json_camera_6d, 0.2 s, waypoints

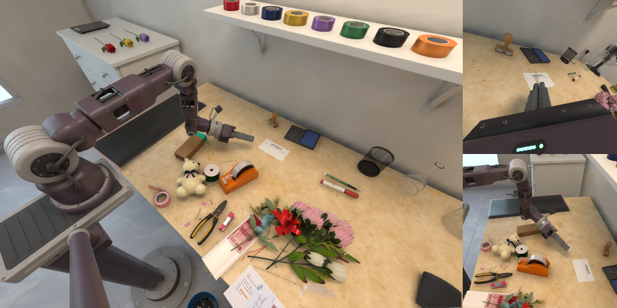R 83 -67 796, 91 22 34, 33 10 -94, 2. Camera 632, 0 -64 -77
{"arm": {"position": [0.083, -0.067, 0.796], "rotation": [0.239, -0.971, -0.017, 0.325, 0.097, -0.941], "gripper": 0.002}}

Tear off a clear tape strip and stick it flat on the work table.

{"arm": {"position": [0.083, -0.052, 0.820], "rotation": [0.231, -0.973, -0.019, 0.324, 0.095, -0.941], "gripper": 0.000}}
